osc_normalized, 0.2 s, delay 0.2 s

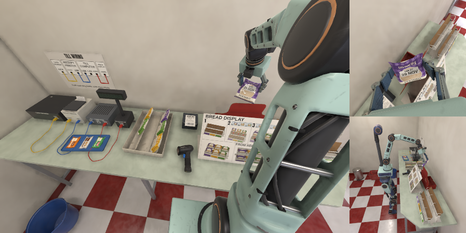R 603 -193 412, 39 -41 -83, -66 -75 6, 89. Base. Camera 1 145 726, 71 8 -70, 12 -99 0

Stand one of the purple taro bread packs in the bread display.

[0.078, -0.343, -0.001, -0.008, -0.025, 0.146, -0.28, 0.000, 0.000, 0.000]
